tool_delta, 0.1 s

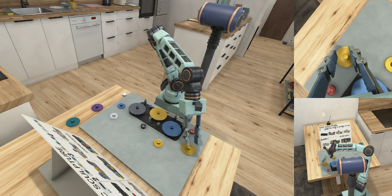R 243 529 409, 12 87 -47, -97 0 -25, 34. Base. Camera 1372, 5 61 79, 100 -9 0

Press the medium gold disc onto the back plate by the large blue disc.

R500501500500500500500
